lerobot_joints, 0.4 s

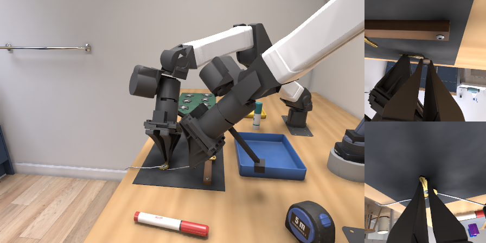R joints 39 54 50 59 71 -43, 454 52 16, 1 43 -90, -100 9 3, 7. L joints 36 -1 133 6 105 16, 374 109 41, 67 -18 -72, 26 97 1, 9. Camera 304 579 328, 19 -91 -36, -98 -20 0
{"right_j1.pos": 38.8, "right_j2.pos": 54.1, "right_j3.pos": 49.9, "right_j4.pos": 58.8, "right_j5.pos": 70.8, "right_j6.pos": -42.7, "right_grip.pos": 9, "left_j1.pos": 36.3, "left_j2.pos": -1.1, "left_j3.pos": 133.1, "left_j4.pos": 6.4, "left_j5.pos": 104.7, "left_j6.pos": 15.5, "left_grip.pos": 11}

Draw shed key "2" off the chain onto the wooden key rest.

{"right_j1.pos": 35.5, "right_j2.pos": 55.4, "right_j3.pos": 44.6, "right_j4.pos": 65.3, "right_j5.pos": 60.4, "right_j6.pos": -43.2, "right_grip.pos": 0, "left_j1.pos": 36.3, "left_j2.pos": -1.1, "left_j3.pos": 133.1, "left_j4.pos": 6.4, "left_j5.pos": 104.7, "left_j6.pos": 15.5, "left_grip.pos": 7}
